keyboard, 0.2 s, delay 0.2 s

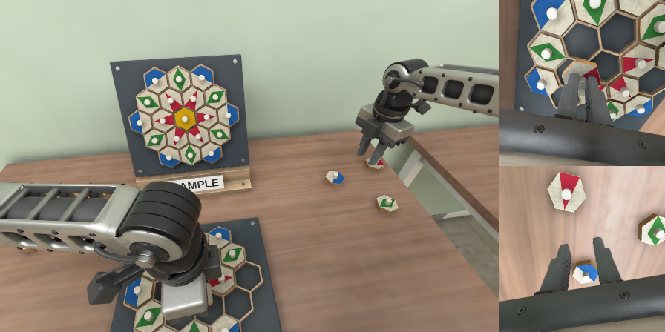R 306 414 455, -1 100 -1, 44 0 -90, 29. L -84 408 127, 0 100 0, -22 0 98, 11. Base. Camera 483, 0 70 71, 100 0 0

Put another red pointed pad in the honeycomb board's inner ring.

R> d14 f5 w8 e1 L> d1 s1 x10
